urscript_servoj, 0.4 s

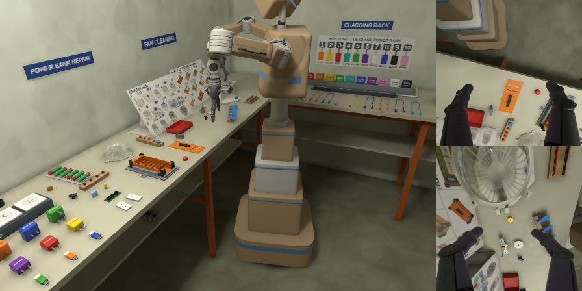R joints 109 49 -118 86 -75 15 -30, 424 -402 1042, 1 5 -100, -91 41 1, 88, tips 0 -56 146, 0 48 147. L joints 114 43 -116 128 -72 8 82, 315 277 1049, 1 0 -100, 0 100 0, 126, tips 0 75 146, 0 -74 147. Torso joints 615. Base. Camera 28 1648 1587, 18 -87 -46, -98 -18 -4
servoj([1.9020, 0.8491, -2.0578, 1.4972, -1.3081, 0.2570, -0.5196]) # right
rq_move(78) # right
set_thumb([0.000, -0.056, 0.146]) # right
set_index([0.000, 0.048, 0.147]) # right
servoj([1.9934, 0.7469, -2.0219, 2.2307, -1.2574, 0.1355, 1.4366]) # left
rq_move(0) # left
set_thumb([0.000, 0.075, 0.146]) # left
set_index([0.000, -0.074, 0.147]) # left
set_torso([0.615])
set_base([0.000, 0.000, 0.0000])

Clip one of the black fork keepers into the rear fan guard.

servoj([1.8237, 0.6735, -2.0321, 1.5533, -1.2297, 0.2078, -0.1440]) # right
rq_move(136) # right
set_thumb([0.000, -0.043, 0.146]) # right
set_index([0.000, 0.030, 0.147]) # right
servoj([1.9894, 0.7469, -2.0238, 2.2303, -1.2552, 0.1304, 1.4358]) # left
set_torso([0.616])
set_base([0.000, 0.000, 0.0001])
